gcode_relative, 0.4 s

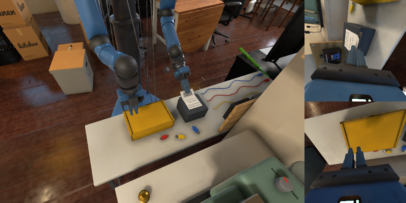R 500 -152 147, 9 0 -100, -1 100 0, 12. L 442 162 94, 82 -2 -57, -57 1 -82, 4. Base. Camera 884 -230 683, -58 25 -77, 38 93 2

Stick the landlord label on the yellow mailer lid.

T2 G91 G1 X1.2 Y-0.6 Z5.6 A0.0 B0.0 C0.0 S1.0
